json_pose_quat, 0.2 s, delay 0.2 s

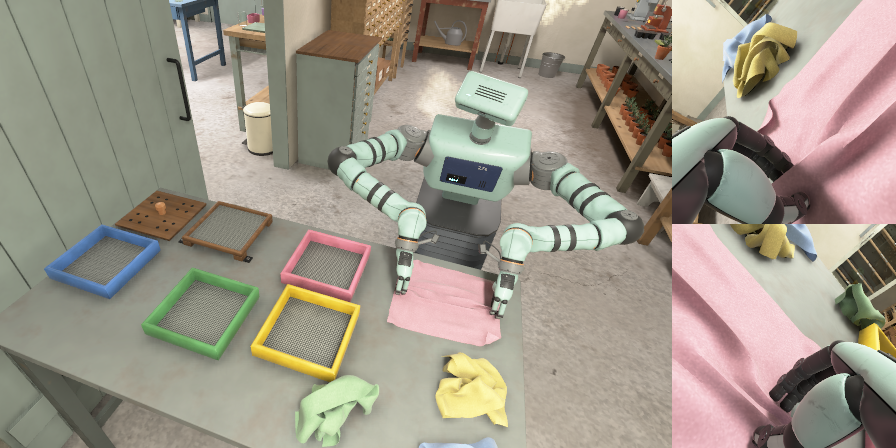R 612 -122 13, -1 -1 -100, 100 7 -1, 22, tips 12 20 105, 18 54 105, 4 54 105. L 597 132 12, 0 0 -100, -100 -5 0, 13, tips 13 -27 103, 17 -52 104, 4 -55 104. Base. Camera 1404 -91 858, -74 -22 -63, -32 94 4
{"right": {"position": [0.612, -0.122, 0.013], "rotation": [0.001, -0.682, -0.731, 0.005], "gripper": 0.022, "thumb": [0.012, 0.020, 0.105], "index": [0.018, 0.054, 0.105], "middle": [0.004, 0.054, 0.105]}, "left": {"position": [0.597, 0.132, 0.012], "rotation": [0.000, 0.726, -0.688, 0.000], "gripper": 0.013, "thumb": [0.013, -0.027, 0.103], "index": [0.017, -0.052, 0.104], "middle": [0.004, -0.055, 0.104]}, "base": [0.000, 0.000, 0.000]}

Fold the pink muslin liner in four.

{"right": {"position": [0.613, -0.122, 0.009], "rotation": [0.000, -0.682, -0.731, 0.005], "gripper": 0.000, "thumb": [0.014, 0.036, 0.101], "index": [0.017, 0.047, 0.103], "middle": [0.004, 0.050, 0.104]}, "left": {"position": [0.598, 0.133, 0.009], "gripper": 0.001, "thumb": [0.014, -0.035, 0.101], "index": [0.017, -0.046, 0.103], "middle": [0.004, -0.052, 0.104]}}
